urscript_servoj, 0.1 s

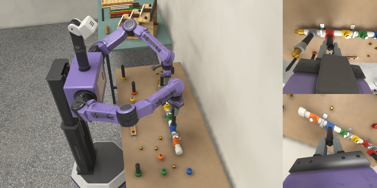R joints 110 31 71 83 77 101 151, 563 -140 1005, 0 0 -100, -71 70 0, 24. L joints 121 31 57 92 -37 -89 76, 533 143 995, 0 0 -100, 0 -100 0, 23. Torso joints 743. Base. Camera 435 -1176 2146, -4 72 -69, 100 2 -4
servoj([1.9214, 0.5379, 1.2358, 1.4488, 1.3433, 1.7630, 2.6441]) # right
rq_move(191) # right
servoj([2.1129, 0.5430, 0.9891, 1.6078, -0.6458, -1.5518, 1.3209]) # left
rq_move(192) # left
set_torso([0.743])
set_base([0.000, 0.000, 0.0000])

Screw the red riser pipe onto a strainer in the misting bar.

servoj([1.9249, 0.5354, 1.2269, 1.4476, 1.3521, 1.7548, 2.4626]) # right
rq_move(164) # right
servoj([2.1143, 0.5503, 0.9851, 1.6279, -0.6564, -1.5405, 1.3274]) # left
rq_move(254) # left
set_base([0.000, 0.000, 0.0001])
